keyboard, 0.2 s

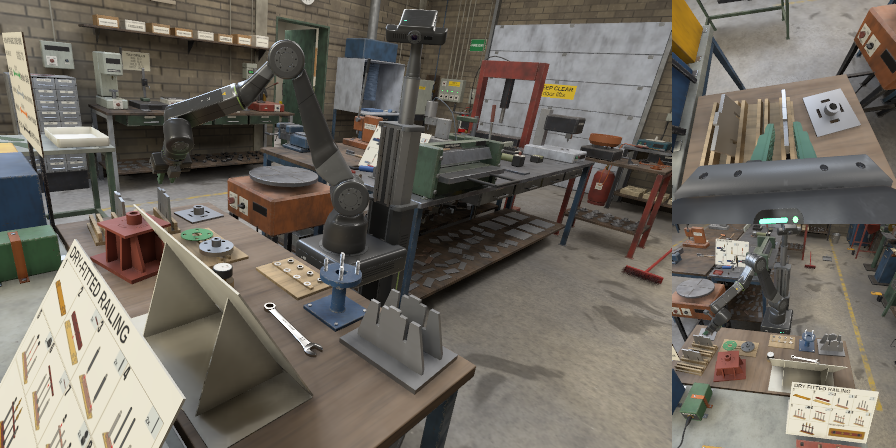R -523 369 1268, -42 73 54, 79 0 61, 26. Base. Camera 548, 3 35 94, 100 -9 0

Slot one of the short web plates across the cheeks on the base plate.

> a4 f6 w7
